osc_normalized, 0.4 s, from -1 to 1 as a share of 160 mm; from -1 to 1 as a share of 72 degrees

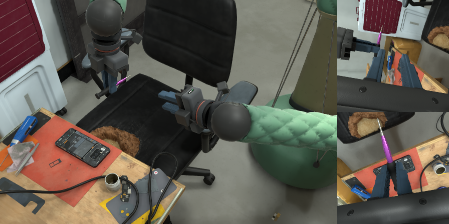R 847 -512 184, 11 -2 -99, 20 98 0, 13. L 816 -347 190, -16 -93 -33, 3 33 -94, 28. Camera 1323 -9 817, -56 -37 -74, -54 84 -1

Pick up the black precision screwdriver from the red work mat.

[0.000, 0.002, -0.004, 0.000, 0.000, 0.000, 1.00, 0.070, -0.418, -0.043, -0.196, 0.019, -0.020, 0.49]
